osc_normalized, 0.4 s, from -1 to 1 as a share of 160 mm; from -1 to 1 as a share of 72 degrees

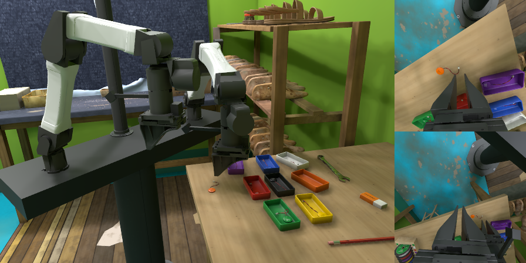R 354 -165 162, 0 0 -100, -42 91 -1, 10. L 426 12 37, 1 -1 -100, -47 88 -2, 18. Camera 946 -594 449, -66 67 -34, 73 68 -5

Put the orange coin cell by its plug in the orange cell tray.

[-0.004, 0.000, -0.001, -0.001, 0.001, -0.005, 0.75, 0.017, -0.024, -0.013, -0.008, -0.011, 0.001, 0.51]
